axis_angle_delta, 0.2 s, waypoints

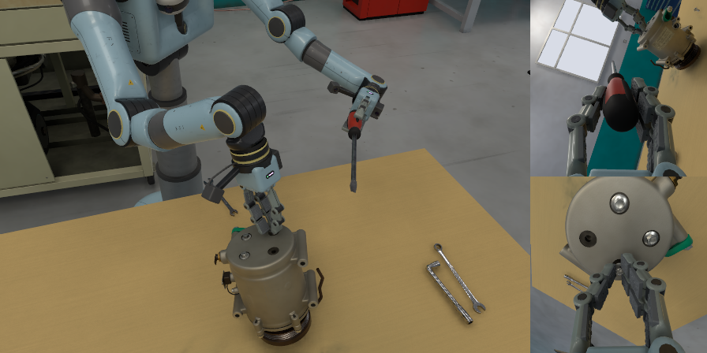R 613 -453 238, 29 -3 -96, -92 26 -29, 7. L 638 -83 253, 11 -98 14, -22 -17 -96, 30. Camera 851 -938 824, -35 67 -65, 88 47 1

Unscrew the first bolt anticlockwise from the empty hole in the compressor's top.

right position: 0.0 0.1 -0.1; rotation: -0.29 0.03 0.96 31.3; gripper: 0.6
left position: 0.0 0.0 0.0; rotation: -0.98 -0.22 0.01 0.1; gripper: 0.1
